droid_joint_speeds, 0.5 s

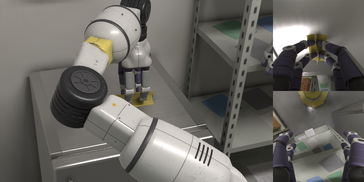R joints 133 14 -93 87 128 -98 -5, 571 0 1031, 0 0 -100, 17 99 0, 202, tips 29 -117 235, 29 116 235, -29 116 235, -29 -116 235. L joints 140 57 -126 93 -66 94 34, 681 570 874, 0 -1 -100, 100 8 0, 7, tips 29 6 234, 29 -27 234, -29 -16 235, -29 11 235. Torso joints 346. Camera -634 766 1768, 82 -13 -55, -14 -99 3

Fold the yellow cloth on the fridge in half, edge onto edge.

[0.00, 0.00, 0.00, 0.00, 0.00, 0.00, 0.00, 0.00, 0.000, 0.000, 0.000, 0.000, 0.000, 0.000, 0.000, 0.000, 0.000, 0.000, 0.000, 0.000, 0.01, -0.01, 0.01, -0.01, 0.01, 0.03, 0.00, 1.00, 0.000, -0.016, -0.008, 0.000, 0.023, -0.009, 0.000, 0.023, -0.011, 0.000, -0.023, -0.011, 0.000]
